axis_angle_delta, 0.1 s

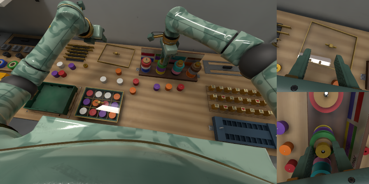R 549 -69 112, -1 1 -100, 96 27 -1, 37. L 574 273 181, 57 -1 -82, 0 -100 1, 47. Base. Camera 122 9 568, 43 6 -90, 14 -99 0

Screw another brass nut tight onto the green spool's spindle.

right position: 0.1 0.0 -0.1; rotation: 0.00 0.02 1.00 2.0
left position: 0.0 0.0 0.0
base: 0.0 0.0 0.0
